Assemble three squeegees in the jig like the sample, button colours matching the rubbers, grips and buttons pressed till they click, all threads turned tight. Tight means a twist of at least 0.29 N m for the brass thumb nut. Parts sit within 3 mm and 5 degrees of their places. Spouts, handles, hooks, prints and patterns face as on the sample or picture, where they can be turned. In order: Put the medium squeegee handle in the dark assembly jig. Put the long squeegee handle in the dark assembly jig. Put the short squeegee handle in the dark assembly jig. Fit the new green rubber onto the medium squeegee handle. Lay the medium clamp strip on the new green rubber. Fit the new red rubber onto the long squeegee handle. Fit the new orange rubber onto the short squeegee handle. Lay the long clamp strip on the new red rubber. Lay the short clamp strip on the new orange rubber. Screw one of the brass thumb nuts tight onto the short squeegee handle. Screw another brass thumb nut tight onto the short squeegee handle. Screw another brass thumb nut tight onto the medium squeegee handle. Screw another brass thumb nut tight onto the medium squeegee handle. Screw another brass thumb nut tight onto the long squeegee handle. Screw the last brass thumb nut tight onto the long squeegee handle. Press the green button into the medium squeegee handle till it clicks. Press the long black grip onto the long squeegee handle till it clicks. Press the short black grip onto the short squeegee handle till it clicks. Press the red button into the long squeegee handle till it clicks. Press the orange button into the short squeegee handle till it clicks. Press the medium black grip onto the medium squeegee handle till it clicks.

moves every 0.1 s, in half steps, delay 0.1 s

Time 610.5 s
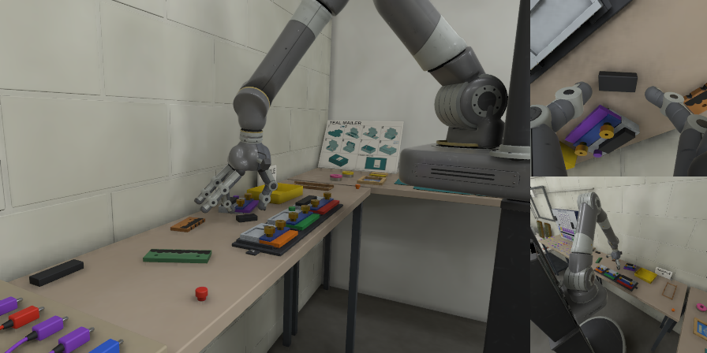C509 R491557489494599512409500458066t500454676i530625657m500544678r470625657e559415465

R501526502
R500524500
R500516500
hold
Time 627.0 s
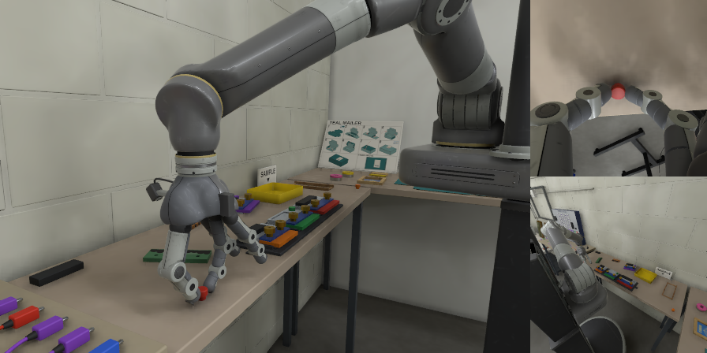C509 R480562382502600502555497584015t500479675i530619662m500517677r470618662e565450399

R501488502i500498501r500494504
R501472502i500495504
R503450510i500494504r500500499
R509436525500504500500r500499500
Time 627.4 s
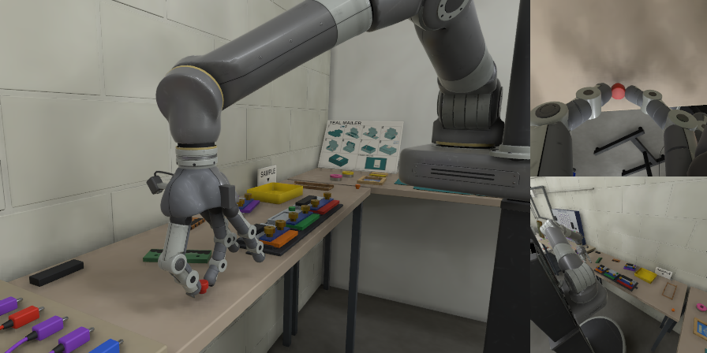C509 R480558382502600502555497584015t500479675i530615665m500517678r470611667e566448399

R522440550500510500500
R531456574500512500500
R539476595502516499500e530446520
R544490609502520499500e526452522
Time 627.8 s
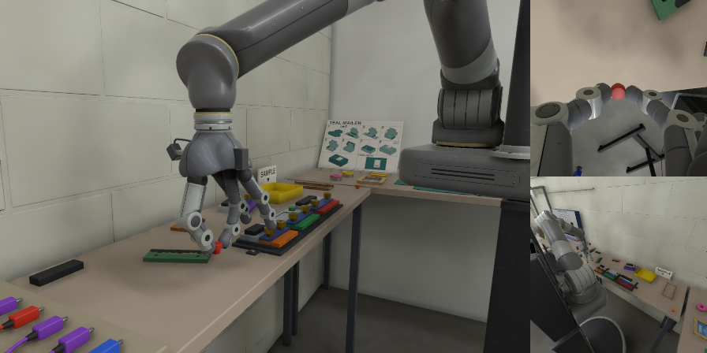C509 R485547395501600502561498579015t500479675i530610668m500517678r470610667e572436403

R546498612502520499500e521454525
R547500614502520499500e516458528
R547500614502520499500e513462531
R547498614502520499500e510466533
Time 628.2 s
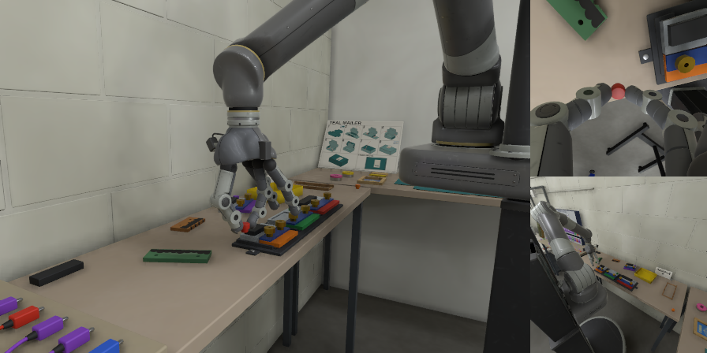C509 R495546420502600502573498569015t500479675i530610668m500517678r470610667e577425409

R546498612501520497500e506468534
R546500612499520498500e502472536
R546500612502520499500e500474537
R546498612502518499500e497476539
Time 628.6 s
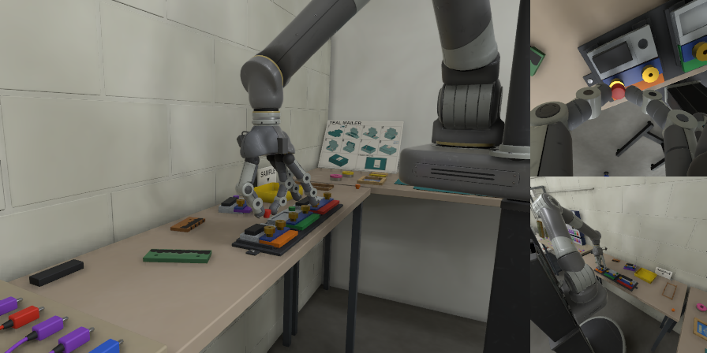C509 R506546445502600501582498557015t500479675i530611668m500517678r470610667e578418417

R546498612502518499500
R546500612502520499500
R546500612502520499500
R546500612502520499500
